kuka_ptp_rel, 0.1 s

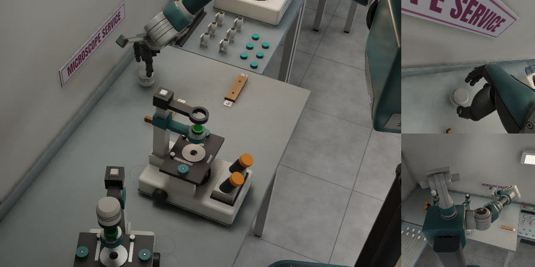R joints 78 43 -123 65 -126 54 -66, 612 -403 79, 0 1 -100, 46 -89 -1, 56, tips 15 12 124, 23 82 125, 6 82 125, -10 40 66, -22 39 59. Torso joints 828. Base. Camera 385 862 1186, 3 -68 -73, -99 -9 5

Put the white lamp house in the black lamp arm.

PTP_REL {A1 -0.04, A2 -0.05, A3 0.03, A4 -0.20, A5 0.09, A6 -0.08, A7 -0.14}
